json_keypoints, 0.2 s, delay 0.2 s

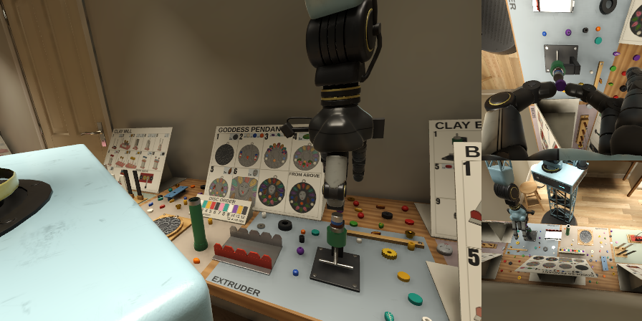R 533 40 943, 6 2 -100, 92 39 6, 12, tips 0 -21 157, 30 111 168, 0 15 160, -30 112 167. Camera 153 -163 1141, 59 77 -26, 78 -62 -8
{"arm": {"points": [525.8, 38.3, 1062.7, 518.4, 34.0, 941.9, 548.1, 46.8, 944.0], "thumb": [0.0, -20.6, 157.5], "index": [30.3, 110.9, 167.7], "middle": [0.0, 15.2, 160.1], "ring": [-30.3, 112.4, 166.9]}}

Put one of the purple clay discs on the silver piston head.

{"arm": {"points": [524.2, 35.8, 1059.6, 521.4, 34.8, 939.3, 539.6, 43.0, 940.4], "thumb": [0.0, -18.8, 156.7], "index": [30.3, 110.8, 167.7], "middle": [0.0, 12.4, 159.0], "ring": [-30.3, 112.1, 167.1]}}
